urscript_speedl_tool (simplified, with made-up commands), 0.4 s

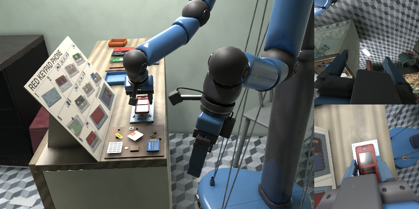R -90 543 972, 0 87 49, 100 0 0, 51. L 70 454 530, -23 97 -4, -37 -13 -92, 94. Base. Camera 592, -3 50 86, 100 6 0

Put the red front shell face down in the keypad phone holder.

right: speedl(in_tool([-0.005, 0.001, 0.001, 0.00, 0.00, 0.00]), a=5)
right: rq_move(123)
left: speedl(in_tool([0.000, 0.000, 0.000, 0.00, 0.00, 0.00]), a=5)
left: rq_move(0)
set_base([0.000, 0.000, 0.000])
